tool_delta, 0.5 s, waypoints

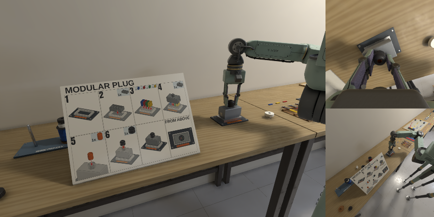R 312 294 761, 0 100 0, 99 0 -13, 32. Base. Camera 390, -2 38 92, 100 5 0

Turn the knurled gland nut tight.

R500500502500500560492 B500500500
